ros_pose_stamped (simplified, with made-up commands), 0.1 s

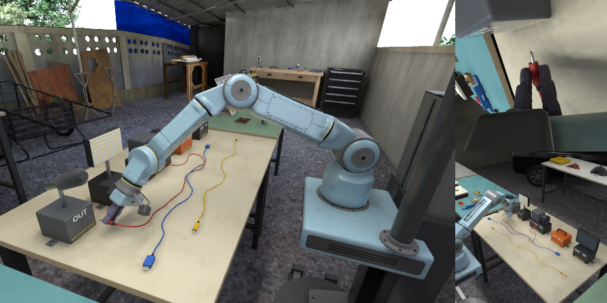R 702 369 45, 34 55 -77, 1 -82 -58, 11. Base. Camera 242 806 508, 26 -88 -40, -95 -30 5
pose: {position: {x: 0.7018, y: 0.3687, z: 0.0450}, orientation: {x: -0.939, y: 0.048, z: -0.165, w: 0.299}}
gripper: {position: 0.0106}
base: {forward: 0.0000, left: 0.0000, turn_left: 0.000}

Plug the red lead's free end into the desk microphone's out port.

pose: {position: {x: 0.7063, y: 0.3748, z: 0.0465}, orientation: {x: -0.938, y: 0.049, z: -0.163, w: 0.301}}
gripper: {position: 0.0000}
